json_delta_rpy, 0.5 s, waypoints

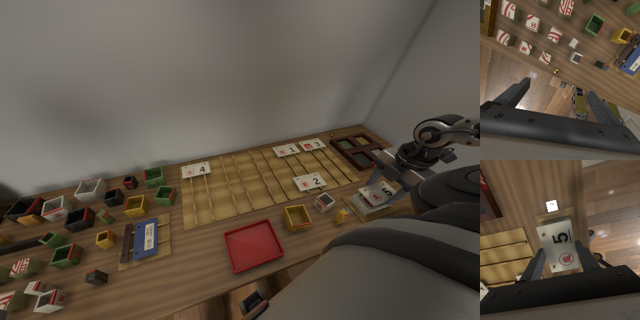R 145 -538 73, 0 0 -100, -97 22 0, 57. L 300 312 154, 0 0 -100, 0 -100 0, 110. Base. Head -31 45. Camera 110 -42 486, 60 -36 -71, -52 -86 0

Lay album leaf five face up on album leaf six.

{"right": {"position": {"x": -0.3, "y": 0.2, "z": -20.8}, "grip": 0.65}, "left": {"position": {"x": 0.0, "y": -0.1, "z": 0.0}}}
